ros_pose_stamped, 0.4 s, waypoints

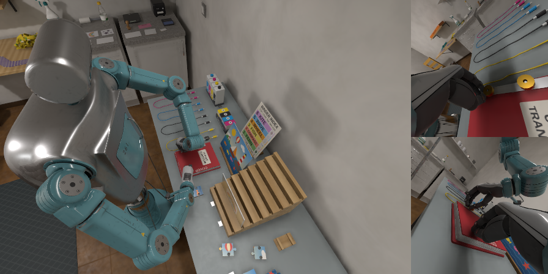R 325 35 36, 10 50 -86, 16 84 51, 0, tips 15 49 121, 24 51 126, 6 54 126. L 304 169 44, -1 0 -100, 69 -73 -1, 3, tips 15 -43 121, 23 -61 125, 6 -59 122. Base. Camera 362 -462 1020, 6 59 -80, 100 -8 1
right_pose: {position: {x: 0.3254, y: 0.0348, z: 0.0360}, orientation: {x: 0.090, y: 0.960, z: 0.265, w: 0.025}}
right_gripper: {position: 0.0000}
right_thumb: {thumb_x: 0.0145, thumb_y: 0.0488, thumb_z: 0.1214}
right_index: {index_x: 0.0242, index_y: 0.0511, index_z: 0.1256}
right_middle: {middle_x: 0.0060, middle_y: 0.0537, middle_z: 0.1263}
left_pose: {position: {x: 0.3045, y: 0.1688, z: 0.0444}, orientation: {x: -0.930, y: -0.368, z: 0.006, w: 0.001}}
left_gripper: {position: 0.0027}
left_thumb: {thumb_x: 0.0150, thumb_y: -0.0426, thumb_z: 0.1207}
left_index: {index_x: 0.0226, index_y: -0.0615, index_z: 0.1250}
left_middle: {middle_x: 0.0061, middle_y: -0.0591, middle_z: 0.1224}
base: {forward: 0.0000, left: 0.0000, turn_left: 0.000}

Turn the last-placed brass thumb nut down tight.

right_pose: {position: {x: 0.3243, y: 0.0329, z: 0.0288}, orientation: {x: 0.093, y: 0.961, z: 0.258, w: 0.023}}
right_thumb: {thumb_x: 0.0161, thumb_y: 0.0465, thumb_z: 0.1225}
right_index: {index_x: 0.0228, index_y: 0.0474, index_z: 0.1241}
right_middle: {middle_x: 0.0057, middle_y: 0.0468, middle_z: 0.1234}
left_pose: {position: {x: 0.3098, y: 0.1704, z: 0.0443}, orientation: {x: -0.940, y: -0.340, z: 0.002, w: 0.001}}
left_gripper: {position: 0.0053}
left_thumb: {thumb_x: 0.0159, thumb_y: -0.0386, thumb_z: 0.1217}
left_index: {index_x: 0.0226, index_y: -0.0561, index_z: 0.1241}
left_middle: {middle_x: 0.0061, middle_y: -0.0628, middle_z: 0.1237}
base: {forward: 0.0000, left: -0.0001, turn_left: 0.000}
